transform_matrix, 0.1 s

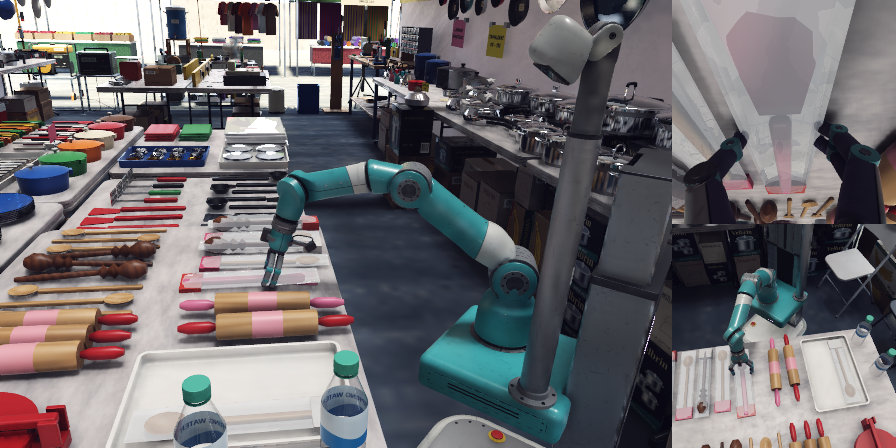R 564 249 18, 21 22 -95, -73 69 0, 65, tips 0 -43 122, 10 37 123, -10 36 123. Camera -234 1061 599, 55 -75 -37, -80 -60 3
matrix: -0.656 -0.726 0.208 0.564 -0.691 0.688 0.221 0.249 -0.303 0.001 -0.953 0.018; gripper: 0.065; thumb: 0.000 -0.043 0.122; index: 0.010 0.037 0.123; middle: -0.010 0.036 0.123

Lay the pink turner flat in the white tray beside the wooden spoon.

matrix: -0.656 -0.726 0.208 0.565 -0.691 0.688 0.221 0.249 -0.303 0.001 -0.953 0.018; gripper: 0.048; thumb: 0.000 -0.021 0.120; index: 0.010 0.021 0.121; middle: -0.010 0.021 0.121
